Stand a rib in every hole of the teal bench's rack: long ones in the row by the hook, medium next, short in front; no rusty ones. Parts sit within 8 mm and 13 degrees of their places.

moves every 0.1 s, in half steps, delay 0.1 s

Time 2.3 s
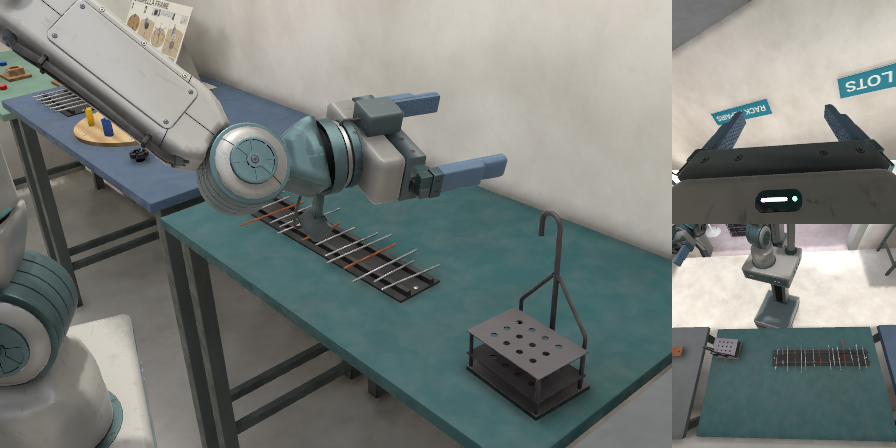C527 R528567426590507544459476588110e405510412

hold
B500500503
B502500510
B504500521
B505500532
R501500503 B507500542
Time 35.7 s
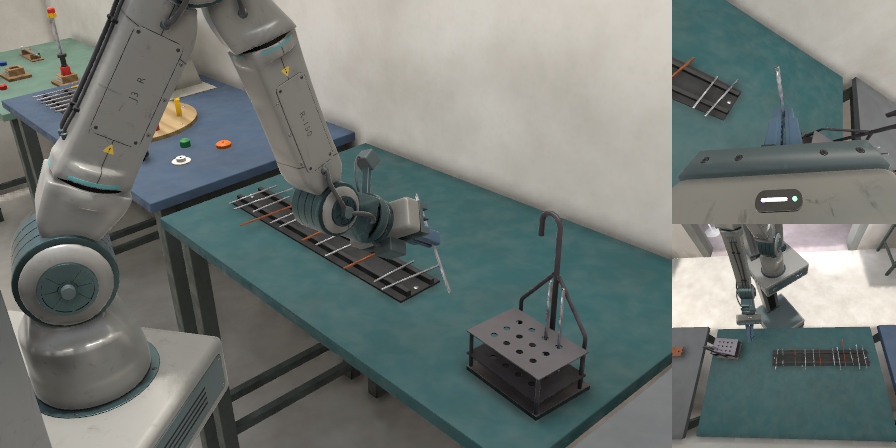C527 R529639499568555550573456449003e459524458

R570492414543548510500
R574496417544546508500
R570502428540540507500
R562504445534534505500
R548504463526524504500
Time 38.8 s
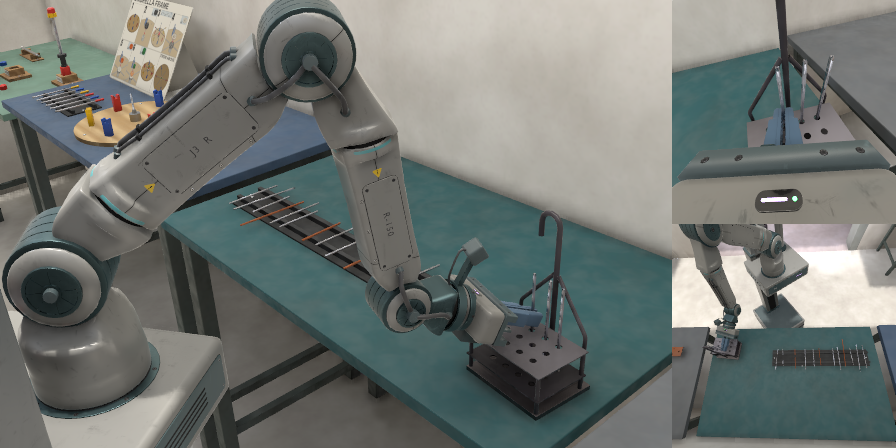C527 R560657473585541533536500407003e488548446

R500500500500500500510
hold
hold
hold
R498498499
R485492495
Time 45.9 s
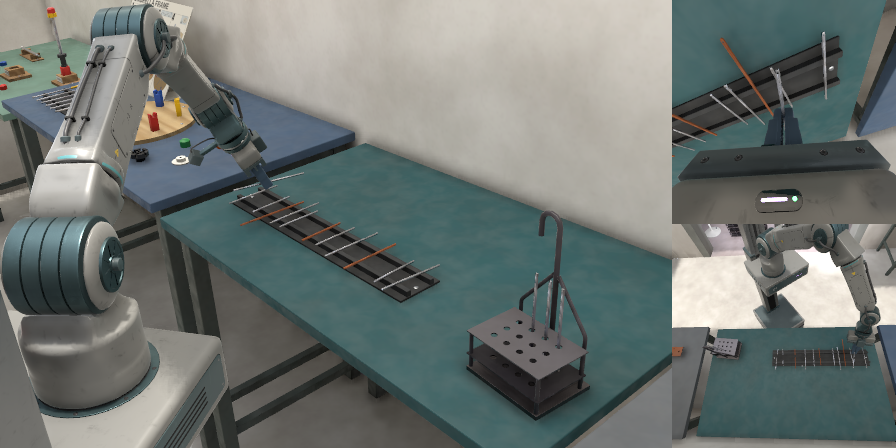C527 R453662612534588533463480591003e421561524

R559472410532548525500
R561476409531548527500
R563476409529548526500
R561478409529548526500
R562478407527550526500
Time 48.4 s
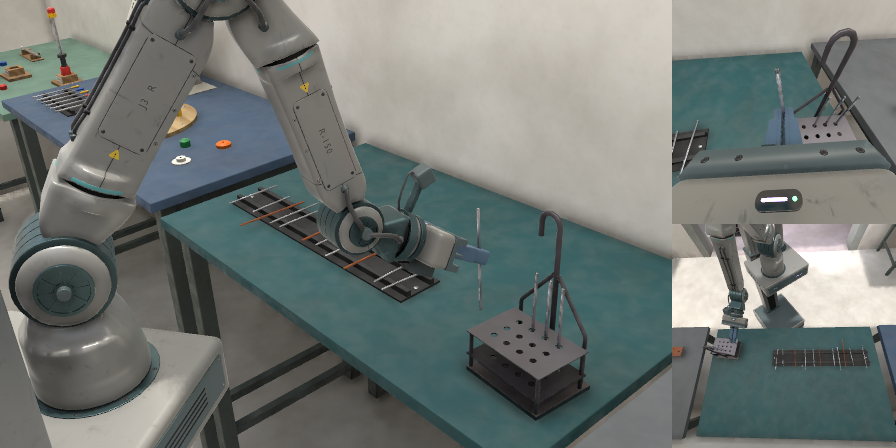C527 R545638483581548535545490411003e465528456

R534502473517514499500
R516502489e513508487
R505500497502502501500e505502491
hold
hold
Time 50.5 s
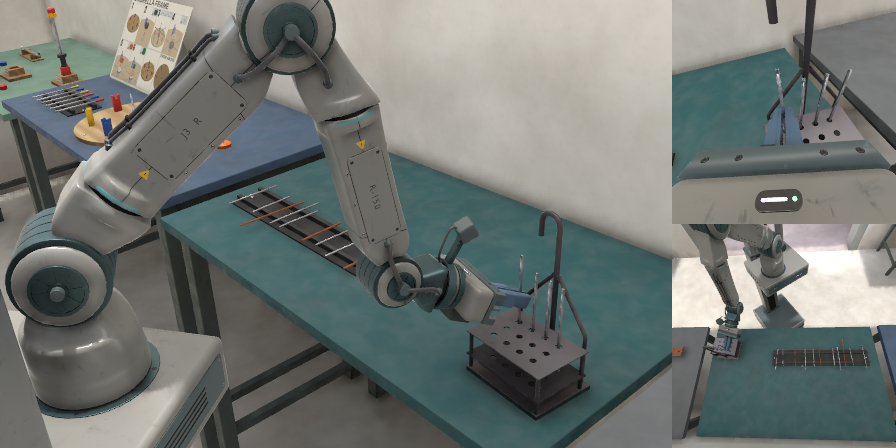C527 R557654478584544533536500407003e483542454

R500516500
R500508500
hold
hold
hold
R500500500500500500510
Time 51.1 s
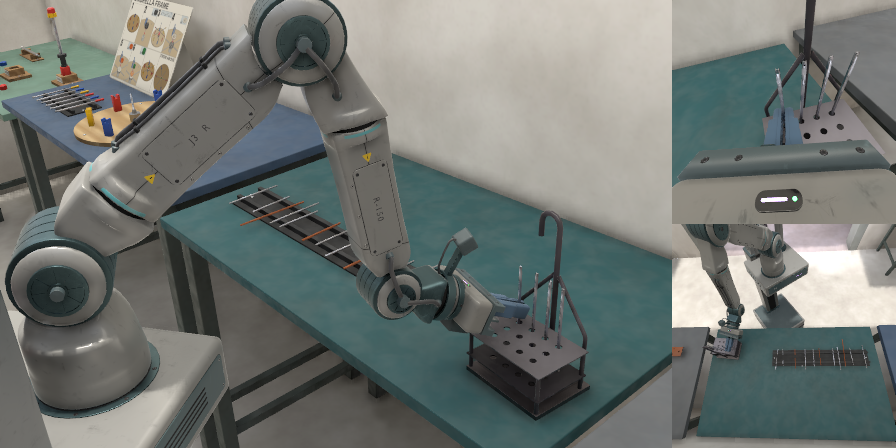C527 R557657478584544533536500407003e486546454

hold
hold
hold
R492496498
R480488491
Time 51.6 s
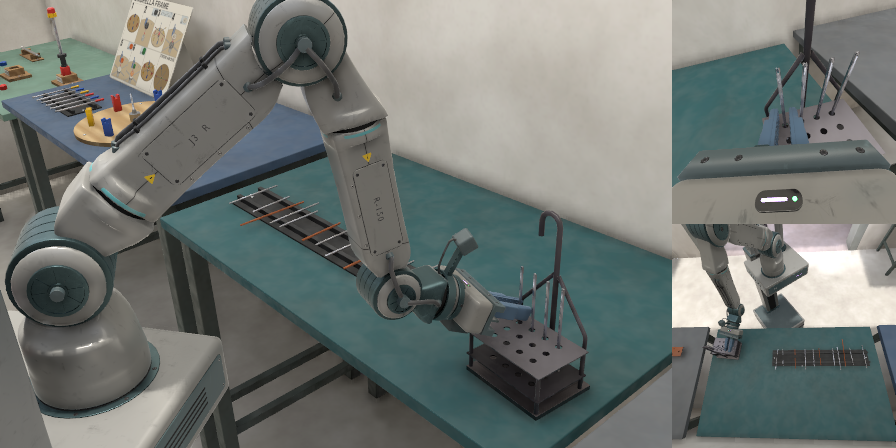C527 R557657478584544533536500407013e486546454

R467484491494496500500
R461482498481486500500
R458486512468474500500
R461488523456464500500
R462492532448458500500
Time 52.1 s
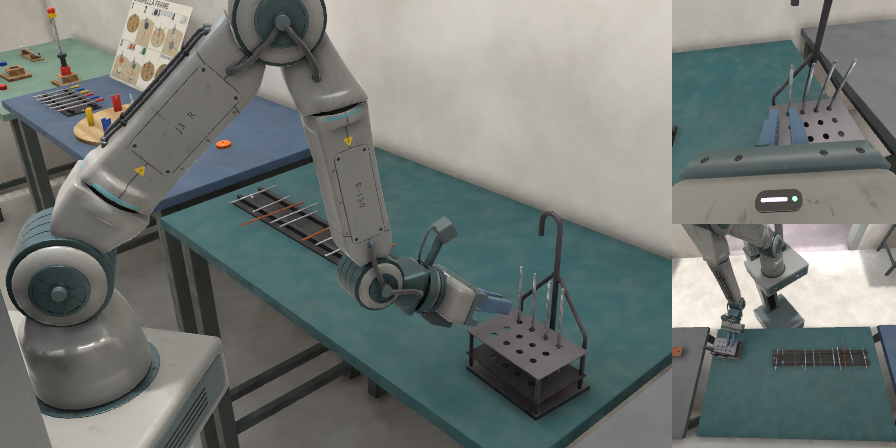C527 R548653477580548535546488412013e480540455

R465494537448454498500
R466496539449452496500
R470498541449452496500
R471500545449452496500
R471500545451452495500
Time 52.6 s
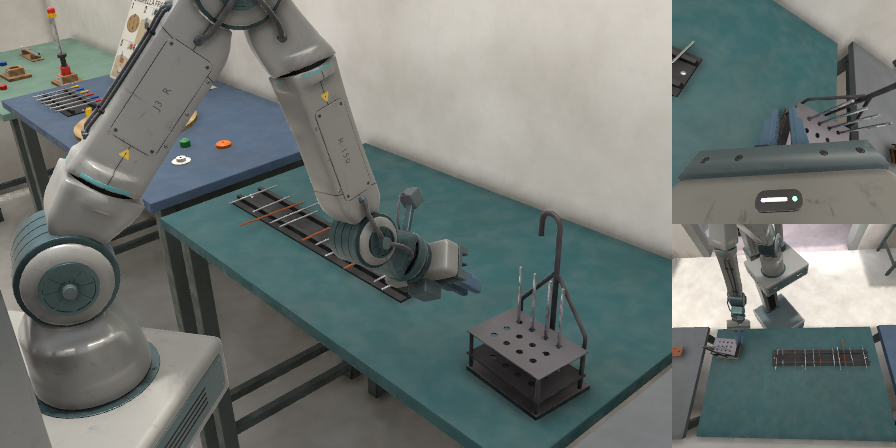C527 R539652487565565539575452454013e469532463

R471502543452450493500
R473502544453448491500
R474504546454448491500
R474506546457448490500
R477508545457446490500
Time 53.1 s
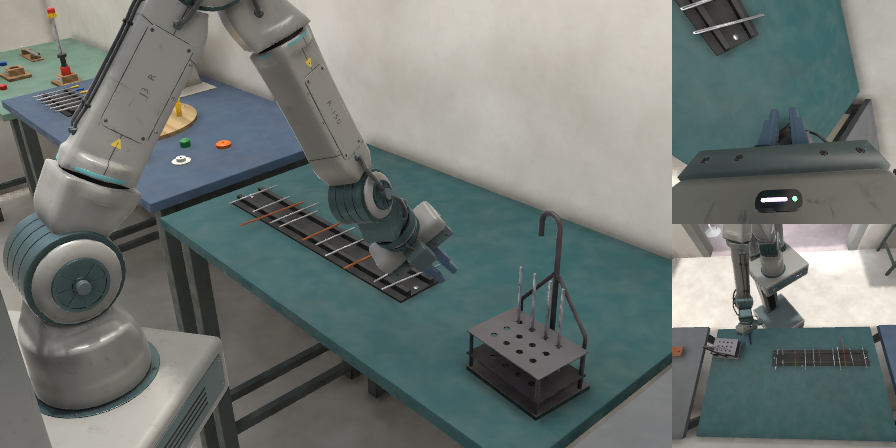C527 R531653499552578535578440519013e460529472

R475510544457444490500
R477510545461444489500
R477512543463444490500
R477512543463442490500
R477514543463440490500
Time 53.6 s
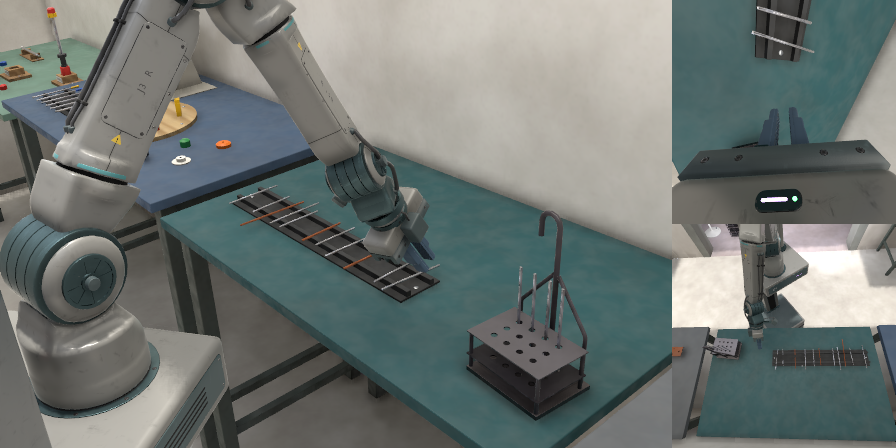C527 R525655511544585529546452575013e455530480

R478518541465440491500
R481520540467440491500
R481522540470438490500
R481524538471438491500
R481526534473442493500
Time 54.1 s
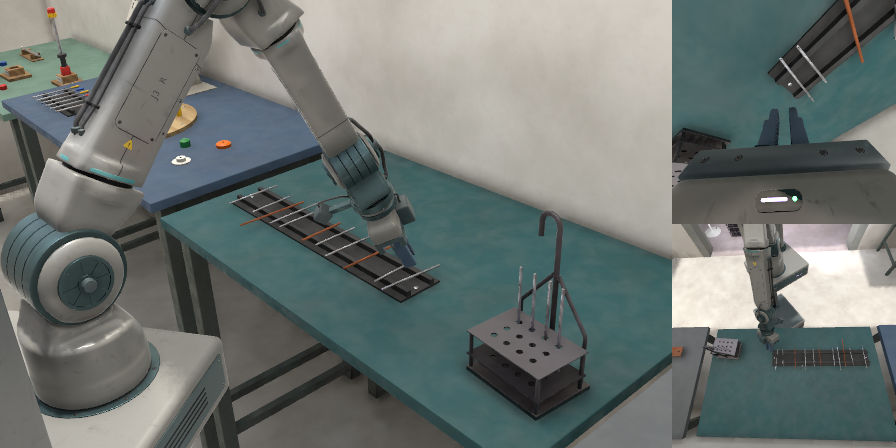C527 R519660523537590523490479597013e459533481

R485524527477448494500
R487522519483458494500
R489516515489470496500
R493510508494482498500
hold
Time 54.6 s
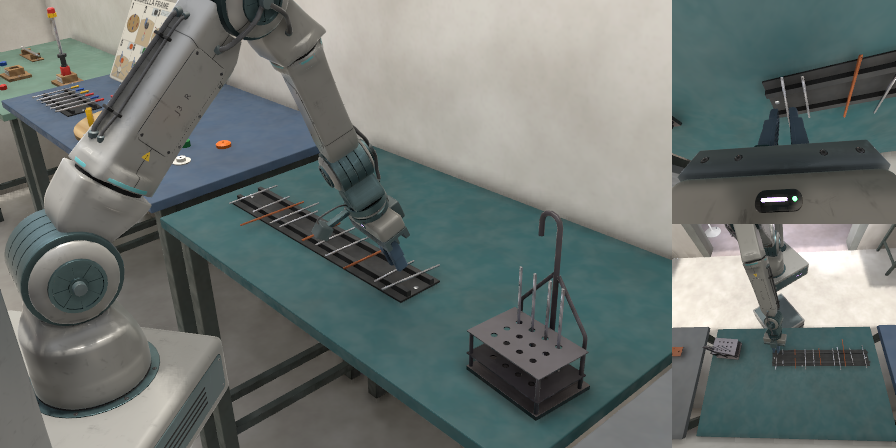C527 R515666530532592520448499586013e469538478

hold
hold
hold
R509518505
R517536512
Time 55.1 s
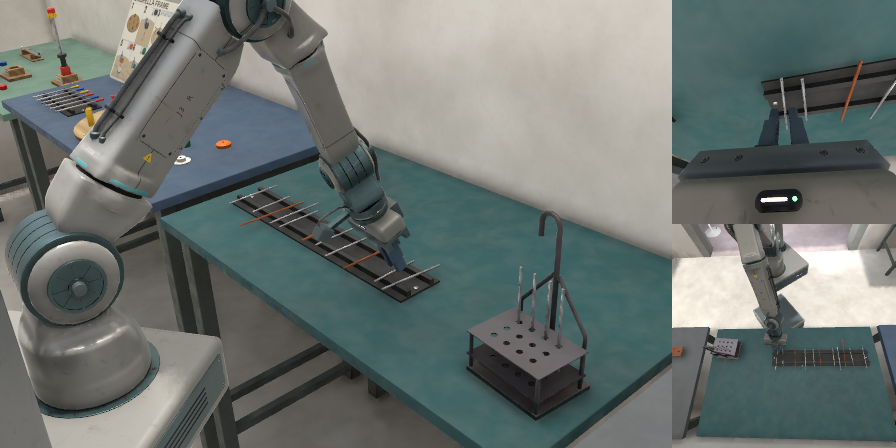C527 R515667530532592521446500584013e469539478

R519542513
R515534511
R509524505
R503516503
R502508501
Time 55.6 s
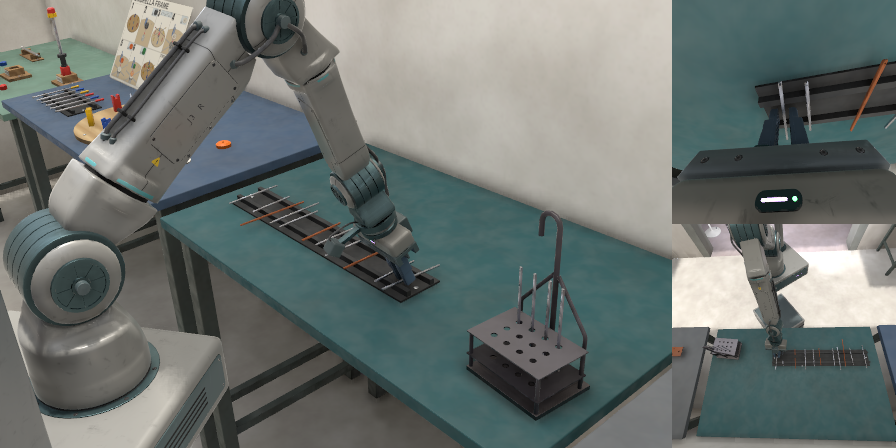C527 R518676532532592521446500584013e472546485

R500504500
hold
hold
hold
R500500500500500500487
hold
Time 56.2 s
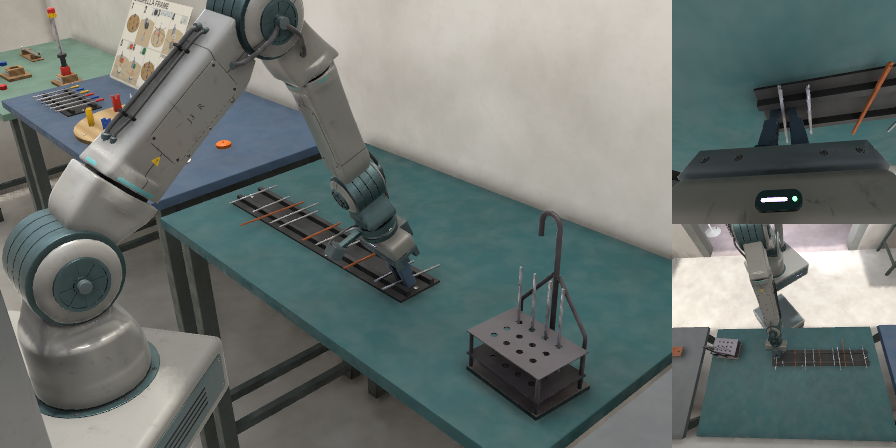C527 R519677533532592521446500584013e472547486

hold
hold
R500492500
R500478500
R497462495
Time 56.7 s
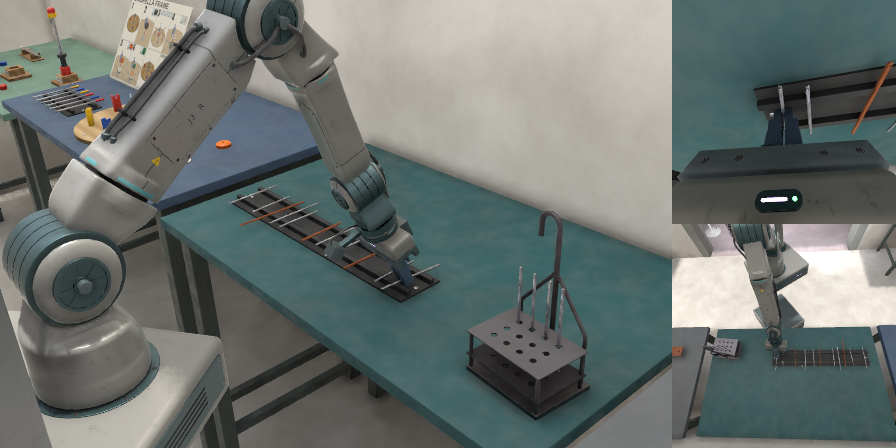C527 R519677533532592521446500584003e472546486

R490448492
R490454492
R493476496
hold
hold
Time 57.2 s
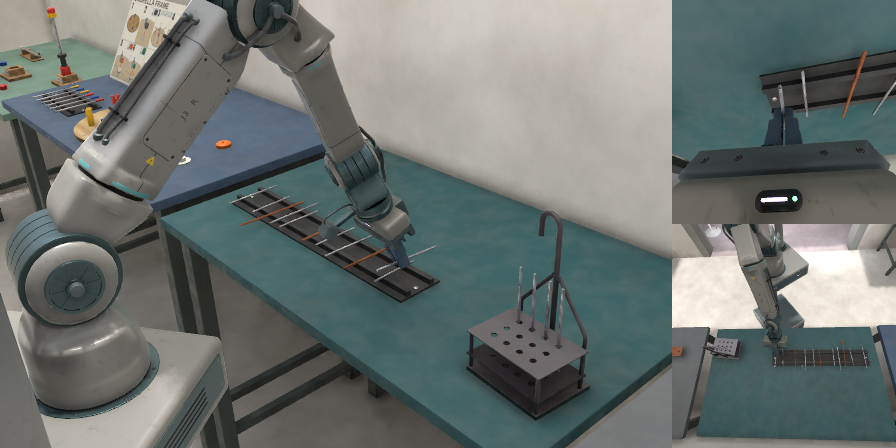C527 R517667531532592521446500584003e471540477

hold
R504494493504510501500
R509484484511520504500
R514474471519532506500
R517468459525544508500
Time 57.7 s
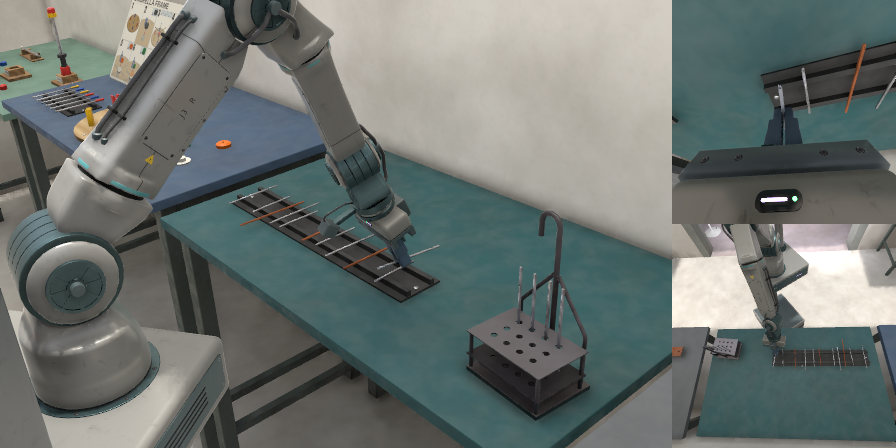C527 R518665530532592522452496588003e470538476

R521466450530554510500
R521466444534558511500
R522466440538558512500
R524468440539558515500
R526472439539558515500
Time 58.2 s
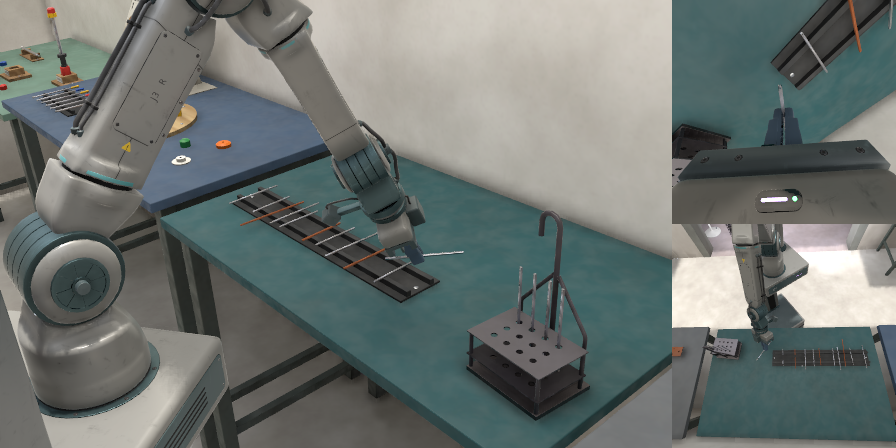C527 R523656516537587532501466594003e461530474

R524474439539558515500
R524474440539556517500
R524476439541554517500
R524480439543554516500
R523482442543554516500
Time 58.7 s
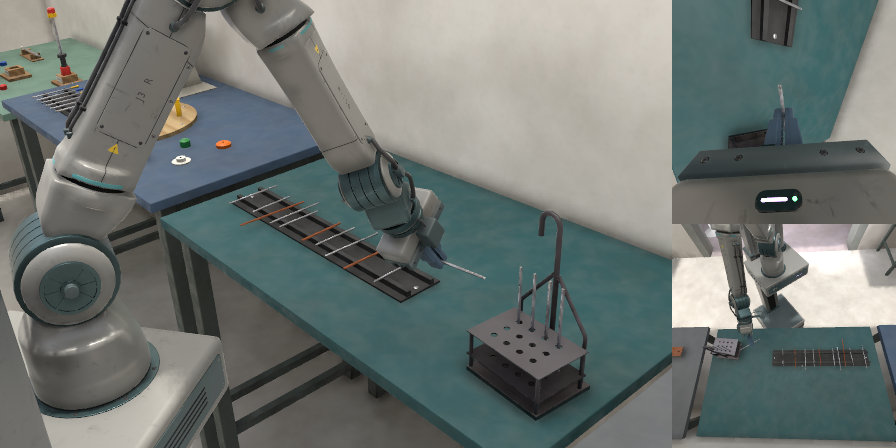C527 R530649500544580541552440560003e462526460

R523482442543554516500
R526482441546554515500
R527484444546552513500
R526486445546552513500
R526488445547552511500e515508461
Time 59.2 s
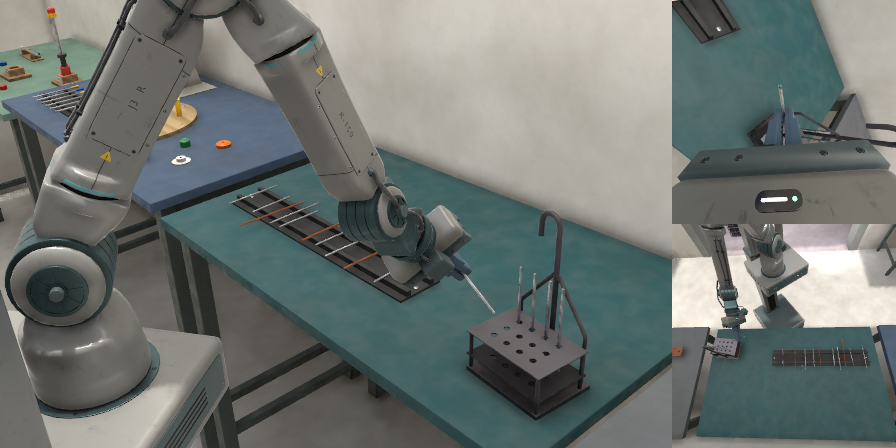C527 R537644484557568547577437498003e464526448

R526490445547550509500
R528490446549550510500
R529492451552550509500
R530496453553548507500
R534498454553546507500
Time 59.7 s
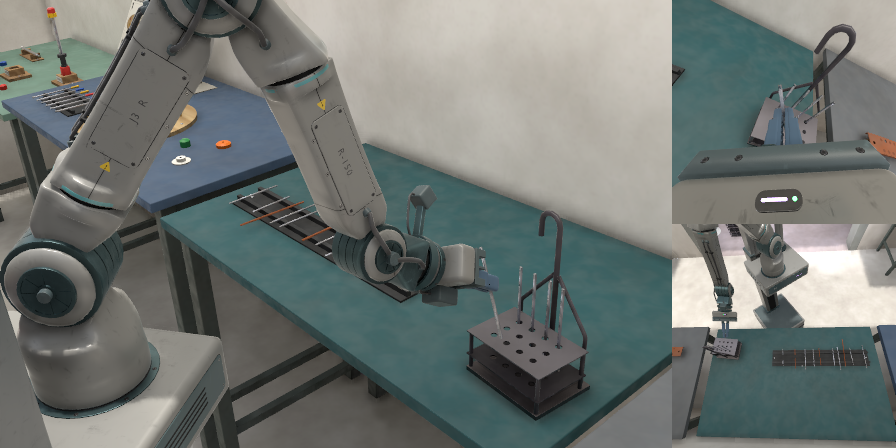C527 R544641469573553544566461436003e469528439

R534498461547540505500
R528500471541532503500
R521504482531524502500
R516504489521516501500
R510500495509508499500
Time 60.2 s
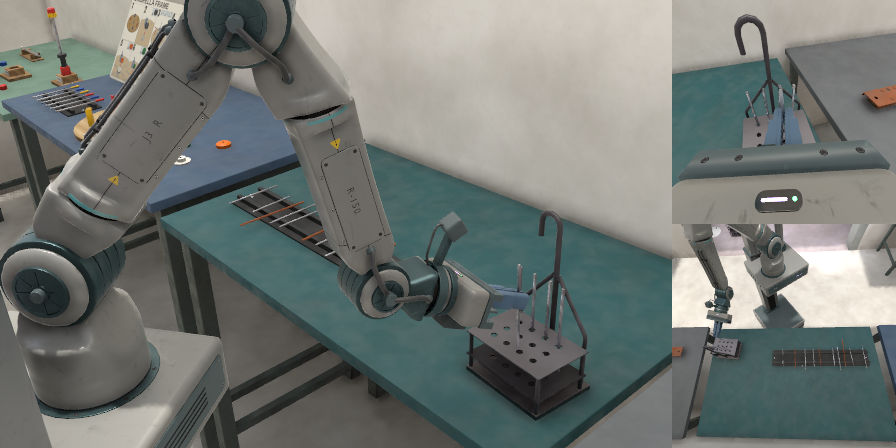C527 R552641460585540535540496408003e476534432

R503500499
R497500501500500500500
hold
R503500499500500500508
R517502499
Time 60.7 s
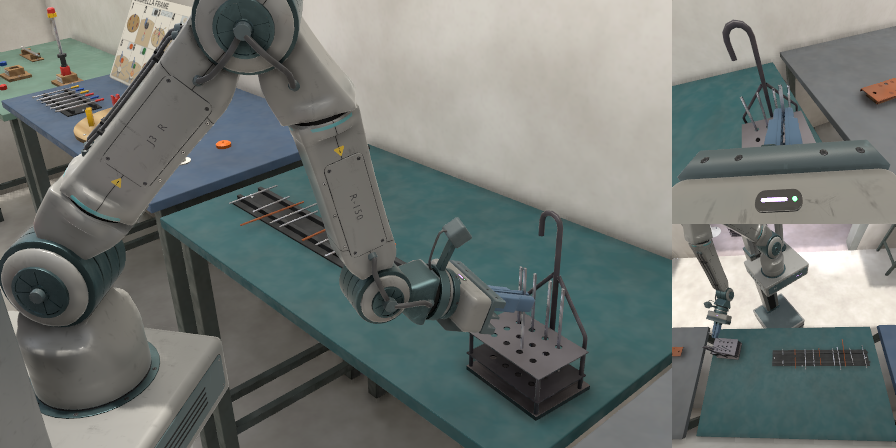C527 R554641459586538534536500407003e477535432

R530502499
R534502499
R530502497
R520502498
R511506499
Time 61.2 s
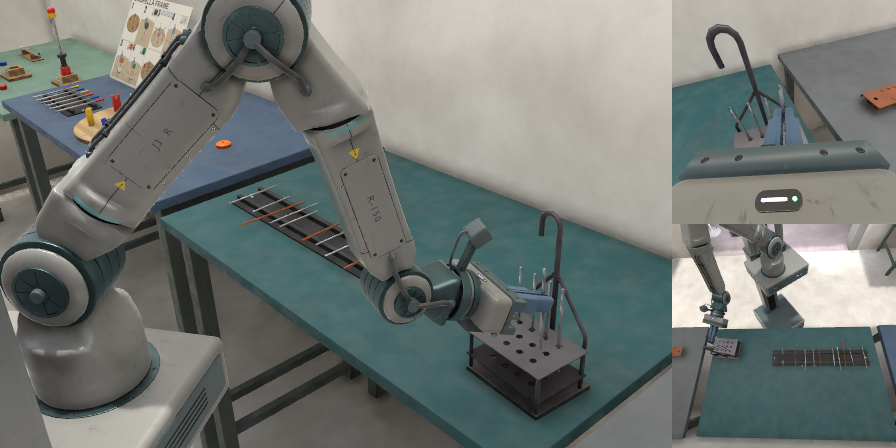C527 R560642459586538534536500407003e479537432

R504512499
R500520500
R500532500
R500544500e530536491
R500552500
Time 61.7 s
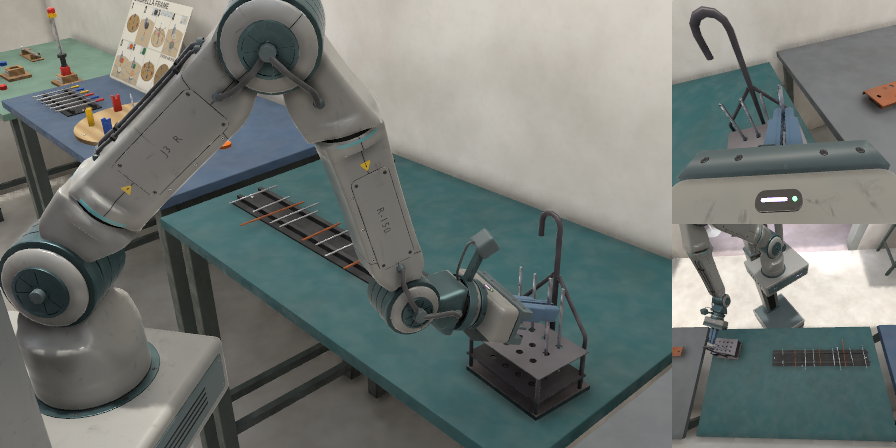C527 R562646459586538534536500407003e483541431

R498552499
R497540501
R500526500
R500516500
R500508500
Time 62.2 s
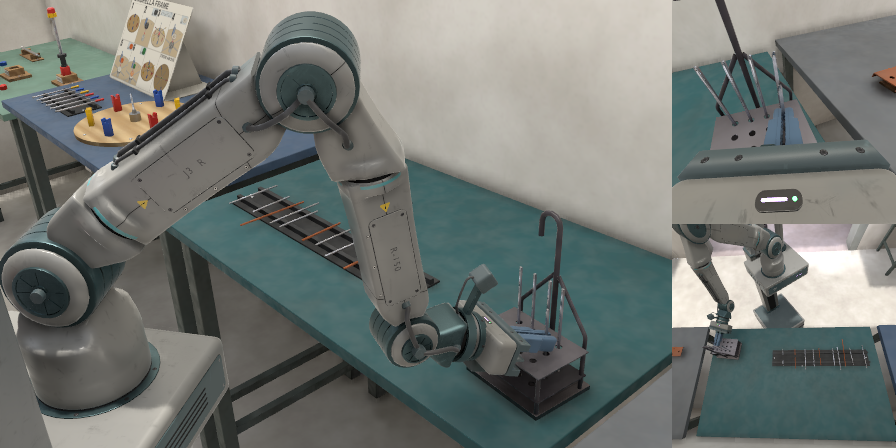C527 R562658459586538534536500407003e490551430

hold
R500500500
hold
hold
R500500500500500500510
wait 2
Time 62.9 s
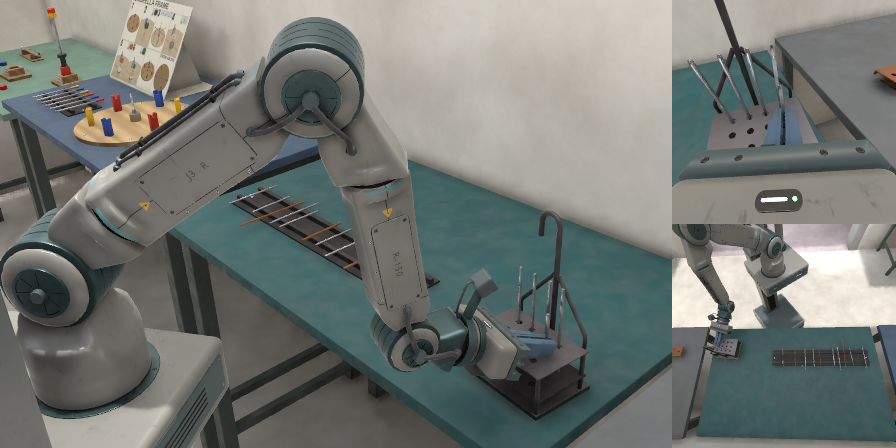C527 R562659459586538534536500407013e491552430

hold
R492496498
R477490493
R461484491494494500500
R448482500484484499500
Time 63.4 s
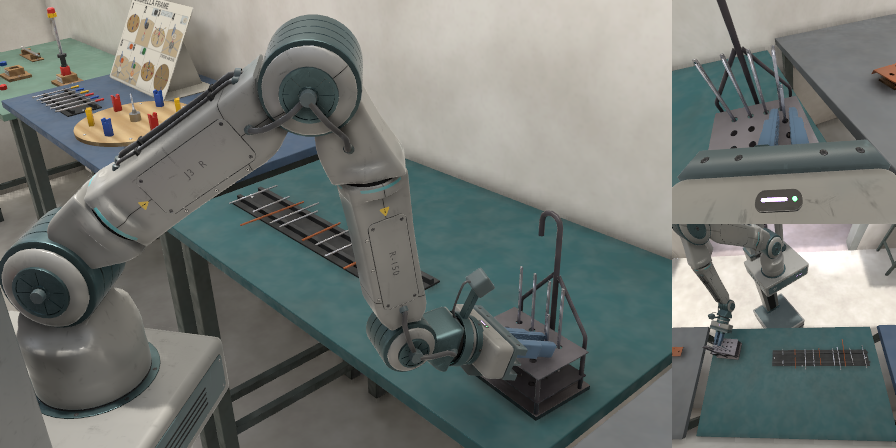C527 R560658458586538534536500407013e490550430

R440482516472470497500
R434484540461456496500
R436488559456450494500
R443490570454446491500
R448492576455446490500
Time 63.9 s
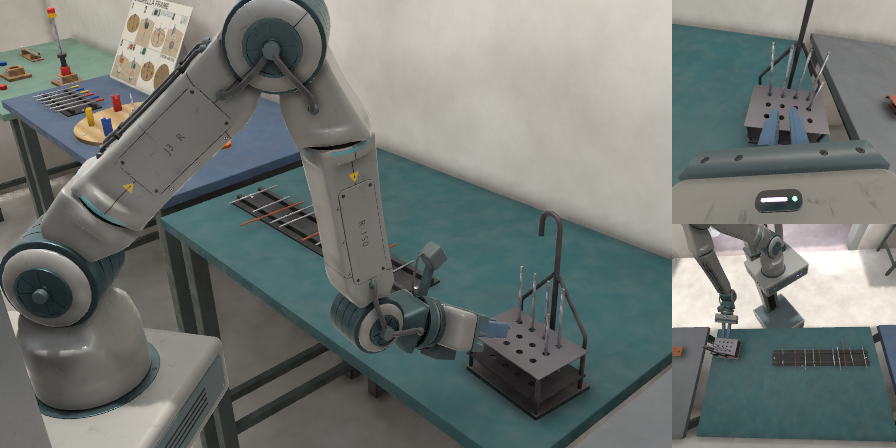C527 R544654465575547547562474426013e482540435

R451494579456446488500e469470543
R454498582458444486500
R457500585458444486500
R459500588459444483500
R458500589462444481500
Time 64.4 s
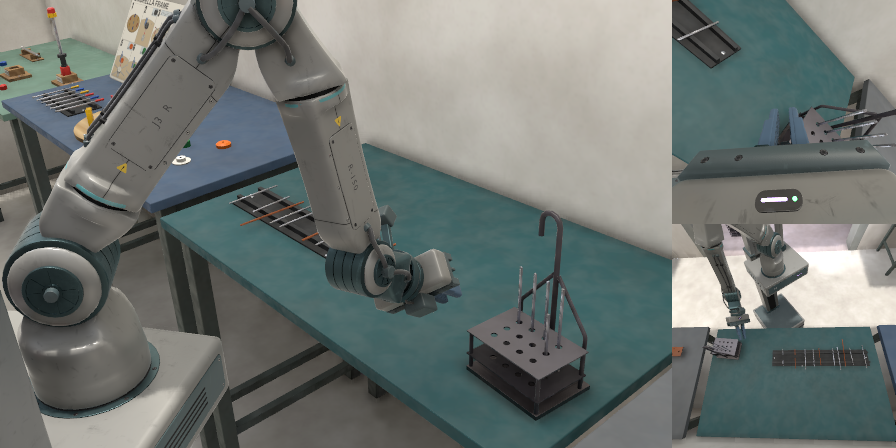C527 R530653487553561559582445483013e474533448

R460502590463446479500
R462504591463446477500
R461504593463446477500
R460504590464448476500
R461506588464448474500
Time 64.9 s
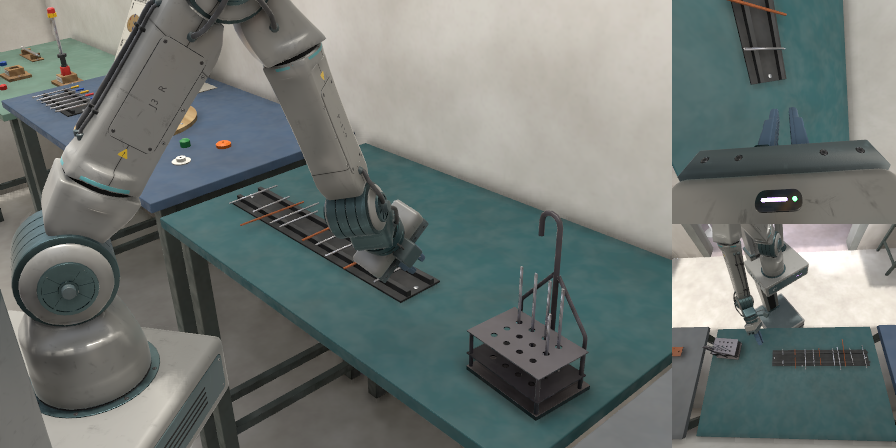C527 R519654511536574558561435545013e466530463

R460510590463448471500
R460512590463448471500
R459514588463450471500
R458514583463450471500
R456518582463450473500
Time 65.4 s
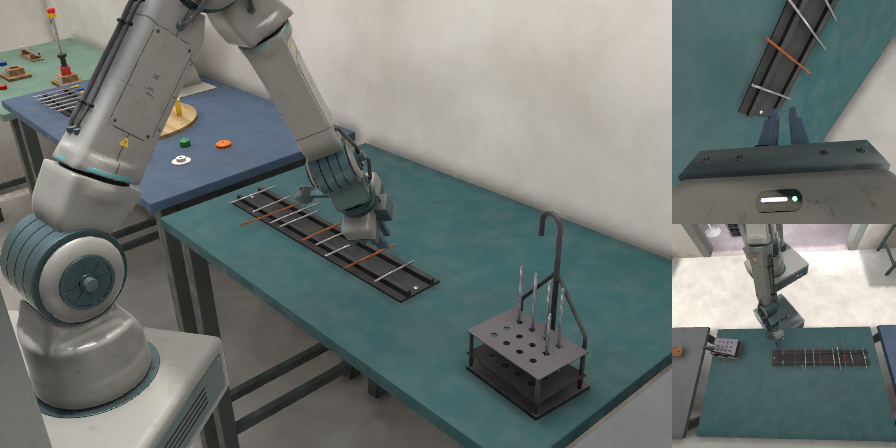C527 R508656536531583546511448585013e455531482

R455520580462448475500
R452524575461448477500
R454526565463450479500
R455526555467456485500
R462522538474464489500
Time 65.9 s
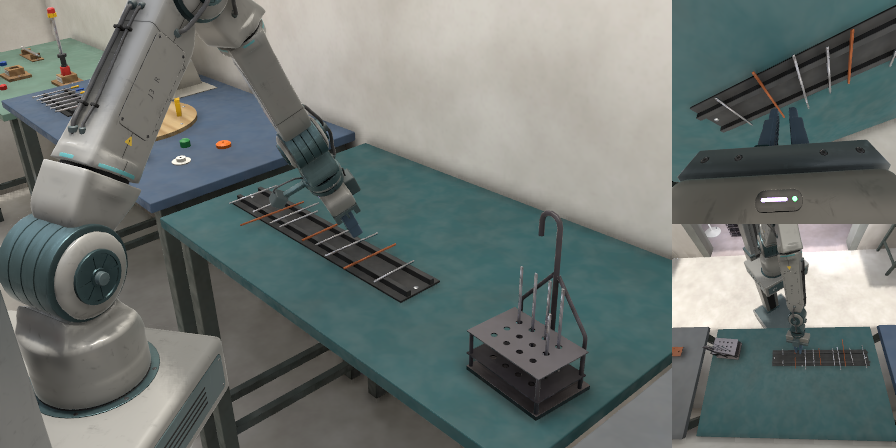C527 R496662556532590530458485590013e449538496

R472518522483474494500
R481512513490486497500
R494504504496494499500
hold
R501500498
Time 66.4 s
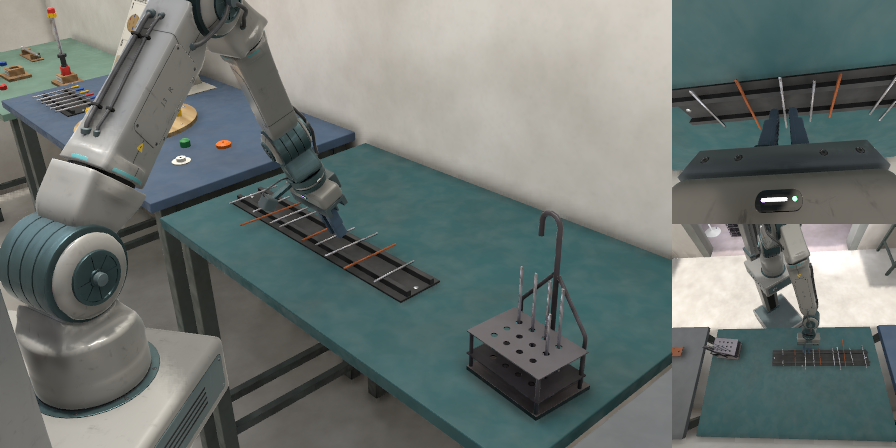C527 R489667563532592523440501580013e452542499

hold
R505510504
R512526508
R517538512
R515542511
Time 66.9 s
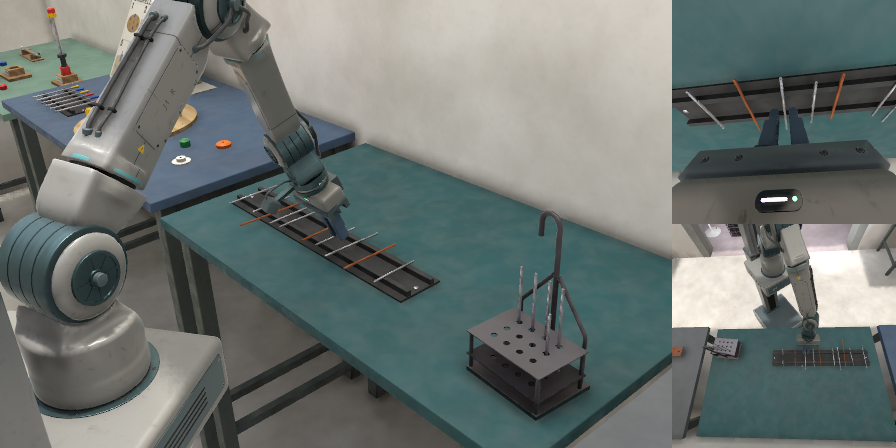C527 R491669563531592523440500580013e453544501

R511534506
R506522502
R501512503
hold
R500502500
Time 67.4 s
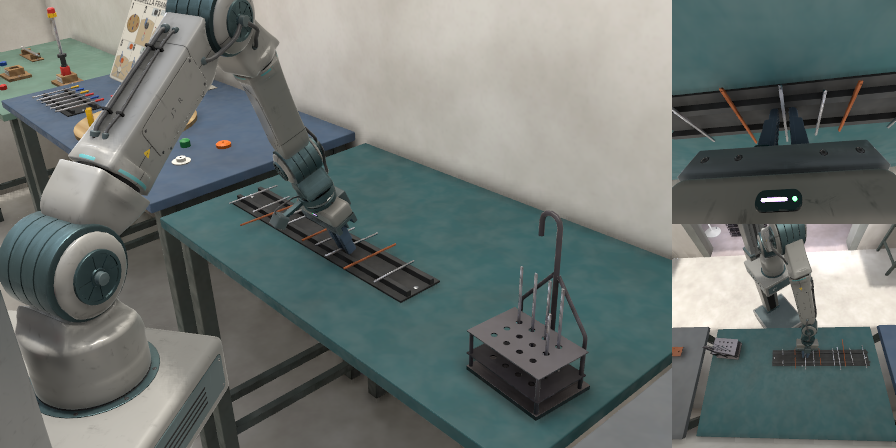C527 R493677565531592523440500580013e454550506

R501502498500500500487
hold
R500500500
hold
R500496500
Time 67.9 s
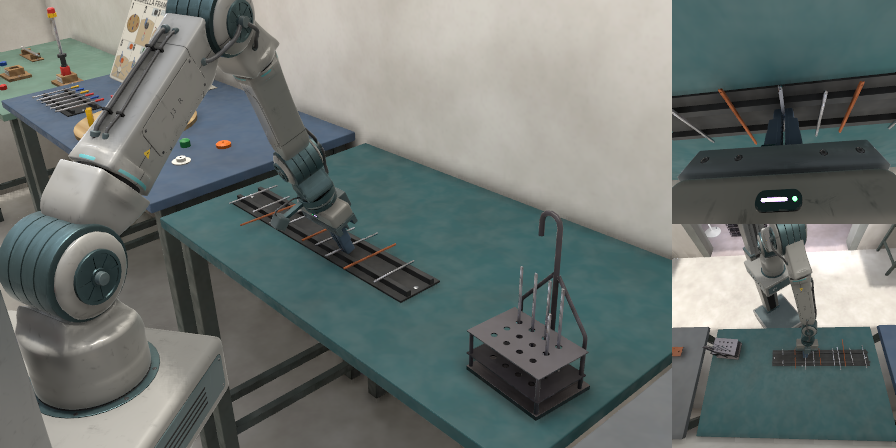C527 R493677565531592523440500580003e454551506

R500486500
R499472497
R494454494
R488446492
R491462495
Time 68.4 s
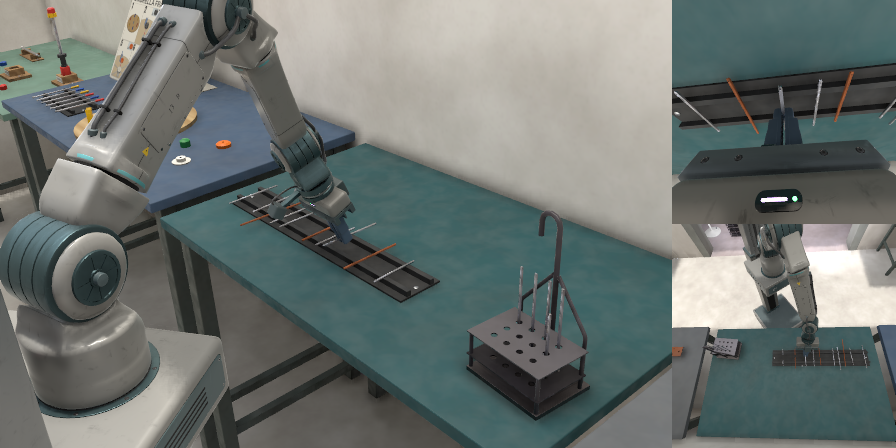C527 R492670564532592523440500580003e455547502

hold
hold
hold
R506492487506510502500
R514482475513520504500
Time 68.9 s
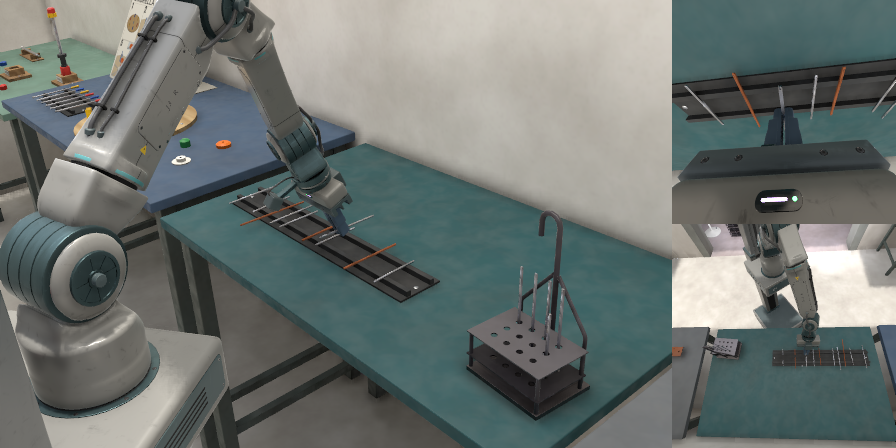C527 R491667564531592523441500580003e454543499

R524472457520532509500
R532468441527542513500
R538464428532550517500
R541464419536554518500
R543466415537556521500
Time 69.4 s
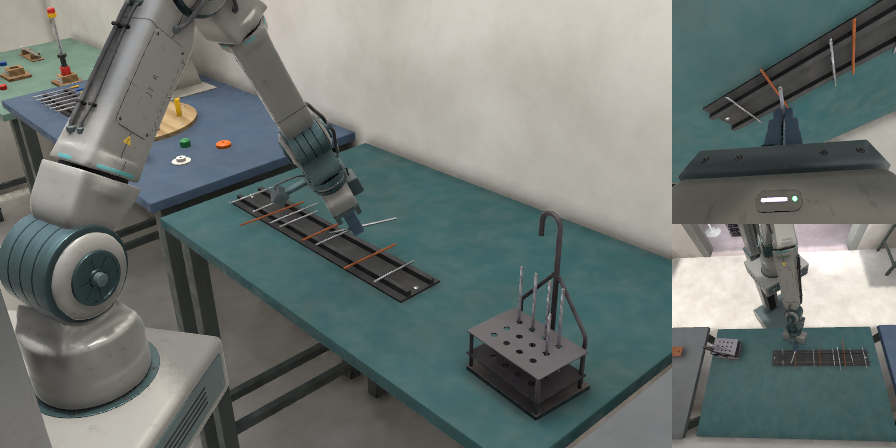C527 R500658549532589533475474593003e450535492

R544468416537556523500
R547472414537556523500
R544476416537556523500
R542476417537556523500
R542478417539556523500
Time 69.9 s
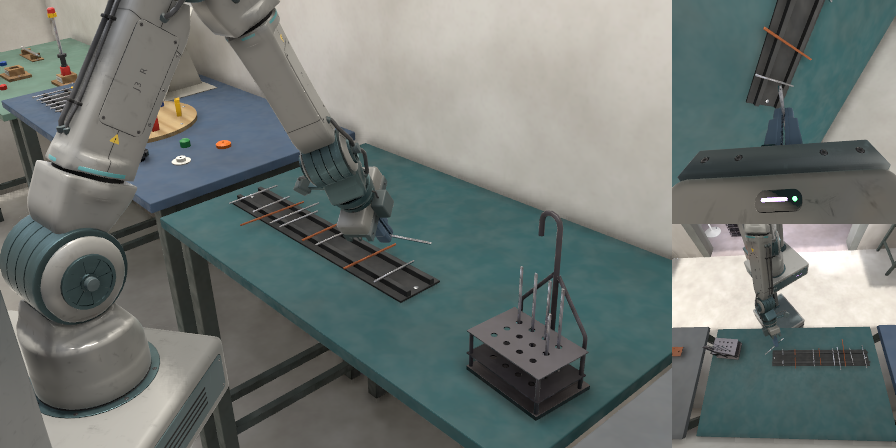C527 R511651526536581546532443576003e452527477

R544480418539556523500
R543482419539556521500
R543482421540556519500
R542482423540556519500
R541484425542556518500e521502450
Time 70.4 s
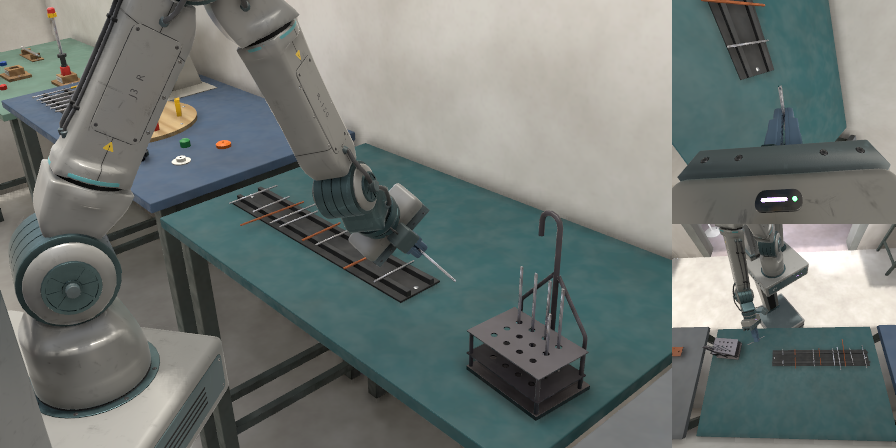C527 R523645504547571553573435522003e458525461

R541486425543558516500
R543488428543556516500
R544490430546554515500
R543490432547554511500
R543492432547554511500
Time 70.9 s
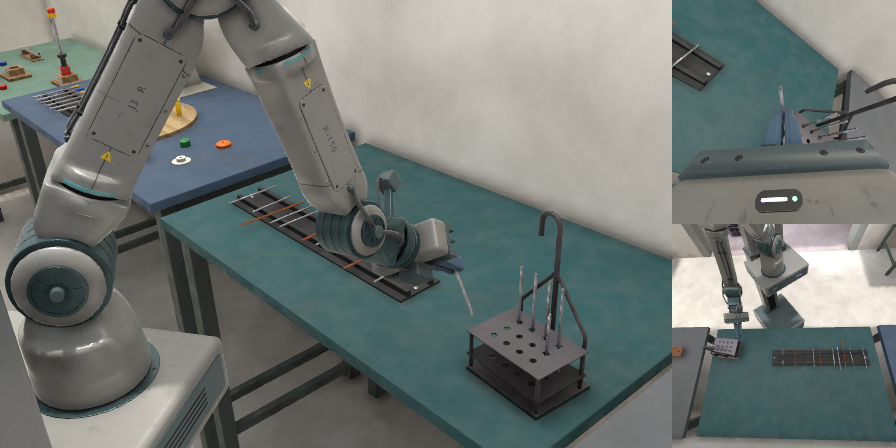C527 R535642484565557550576452456003e464526450

R544494437549554510500
R545494439550552508500
R545498447547546505500
R539500458541538503500
R530504474529526501500
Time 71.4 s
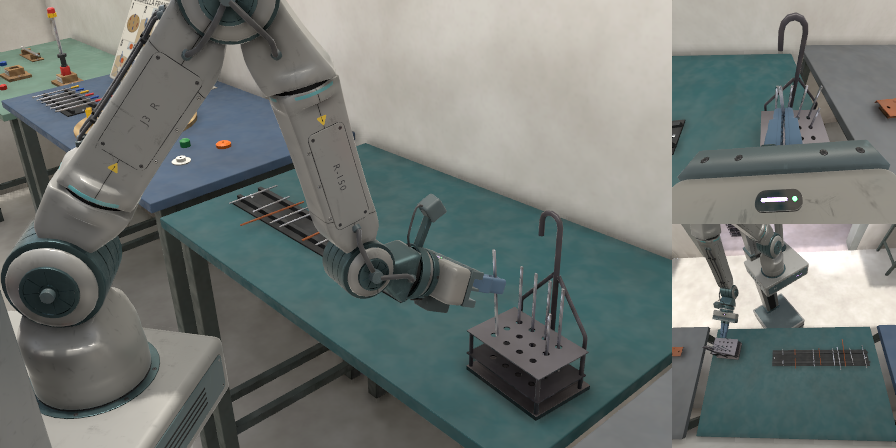C527 R547640468582543538546488412003e472531442

R520504485518516502500
R511502493510508501500
hold
R500500500
hold
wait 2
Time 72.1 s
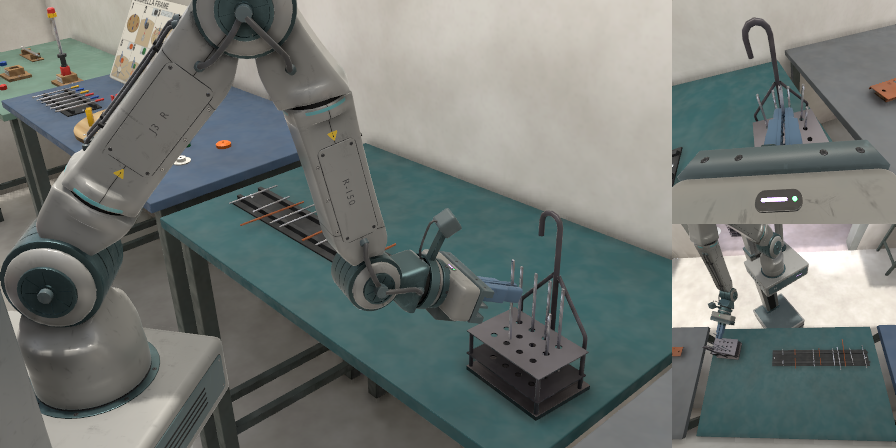C527 R551641465586539534537500407003e475534440

R515500499500500500508
R528502497
R533504496
R528502497
R520502498
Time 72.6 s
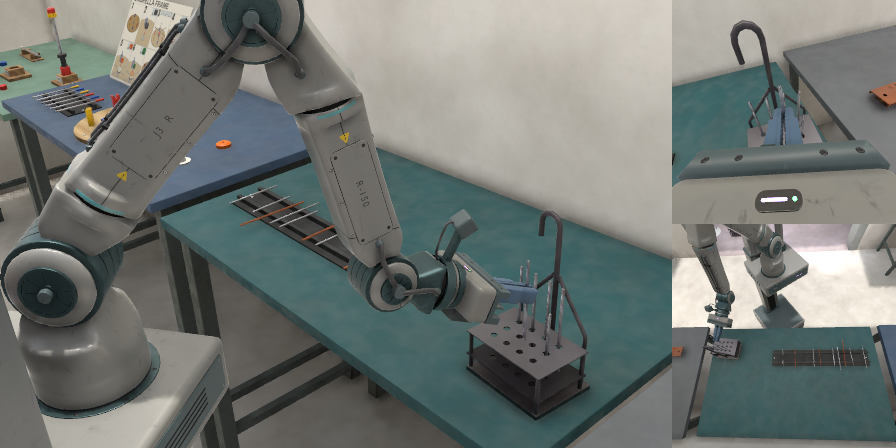C527 R557641464586539534537500407003e477535440

R511506499
R504512499
R500520500
R497532501
R499546502
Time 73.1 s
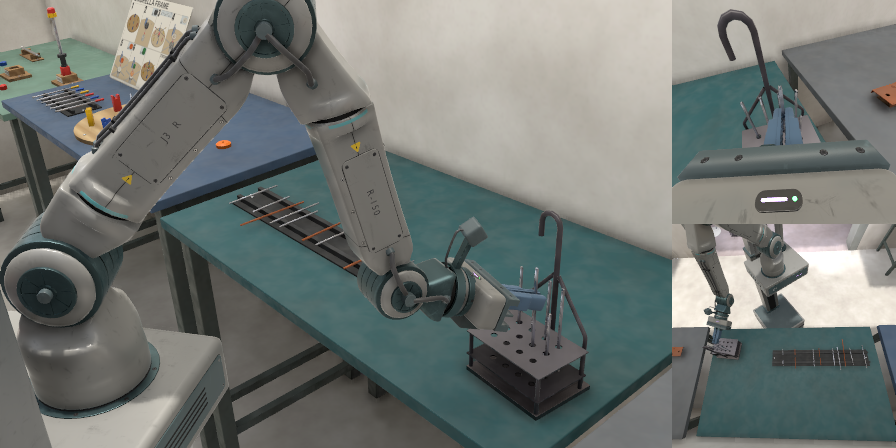C527 R559645464586539534537500407003e480538439

R500552500e537542495
R501552498
R501540498
R499528502
R497516501
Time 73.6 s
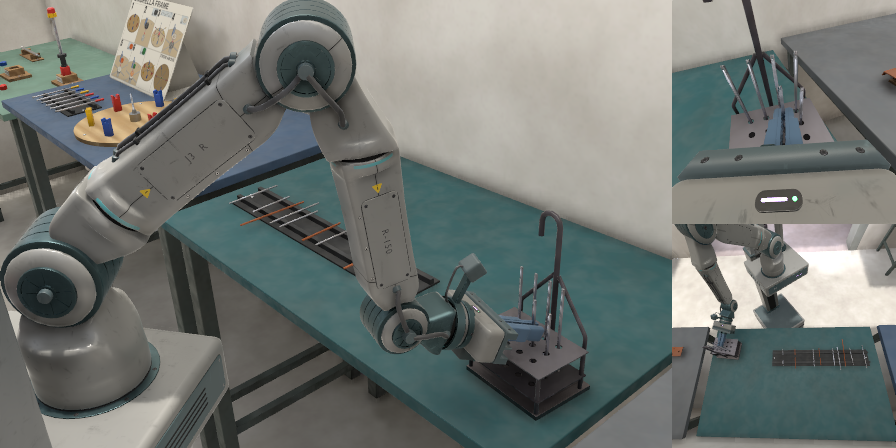C527 R559657464586539534537500407003e489548439

R498508499
hold
R502500501
hold
R500500500
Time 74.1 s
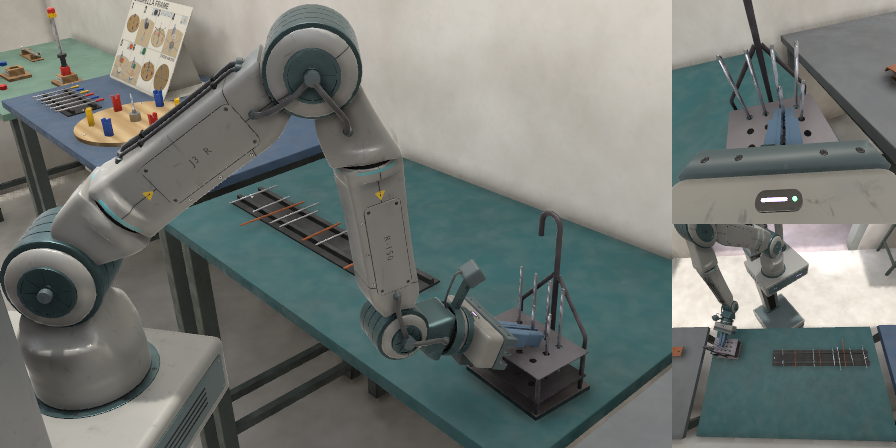C527 R559659464586539534537500407003e490550439

R498500499500500500510
hold
hold
hold
R498498499
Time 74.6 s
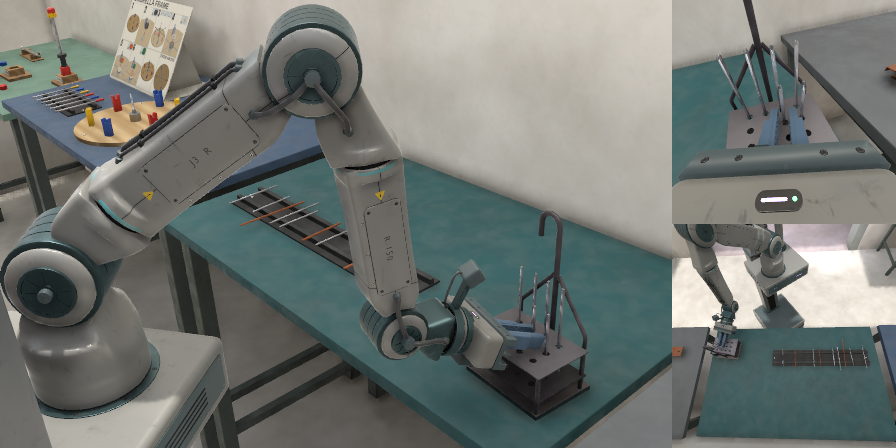C527 R558659464586539534537500407013e490550439

R487492496
R471486493498500499500
R451482503488492498500
R436482521478480497500
R428482552466468493500
